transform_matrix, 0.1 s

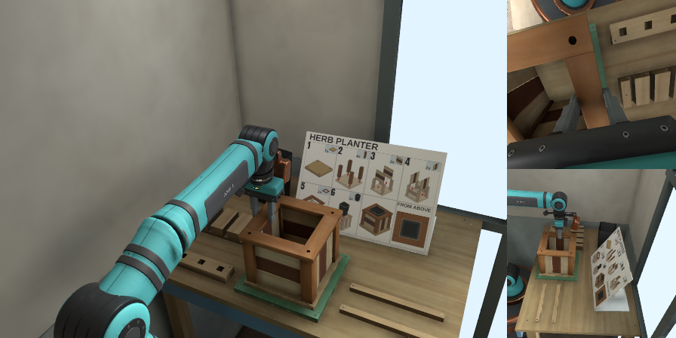R 416 114 191, 0 0 -100, -29 96 0, 37. Camera -233 -598 958, 56 63 -54, 71 -70 -8
matrix: -0.958 -0.287 0.002 0.416 -0.287 0.958 0.004 0.114 -0.003 0.003 -1.000 0.191; gripper: 0.037

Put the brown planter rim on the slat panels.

matrix: -0.958 -0.287 0.003 0.416 -0.287 0.958 -0.001 0.114 -0.002 -0.002 -1.000 0.186; gripper: 0.000
